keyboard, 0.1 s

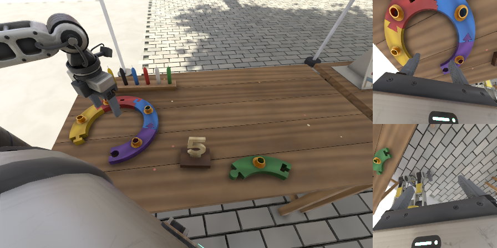R 439 170 -32, 0 100 0, 85 0 -52, 110. L -240 341 348, 0 100 0, 88 0 -48, 72. Base. Head 31 50. Camera 457, 0 77 64, 100 0 0

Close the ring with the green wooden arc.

L> d25 r3 s7 e3
